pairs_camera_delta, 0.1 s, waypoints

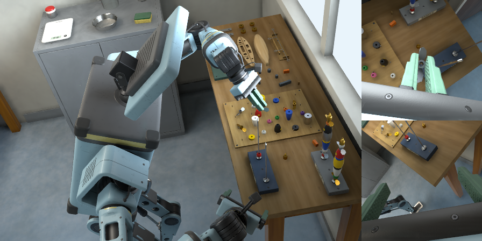R 195 247 1224, 37 -13 92, 85 45 -27, 110. L 287 -52 1469, 62 75 24, -58 64 -50, 12. Base. Camera 2126, -15 -70 -70

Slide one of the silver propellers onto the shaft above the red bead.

R: position x=+1 y=+1 z=+0 rotation rx=+0.0 ry=+0.4 rz=-0.4 | L: position x=-12 y=+13 z=-40 rotation rx=+0.2 ry=+1.9 rz=+1.7 grip=-3 | base forward=-1 left=+0 turn_left=+0.0
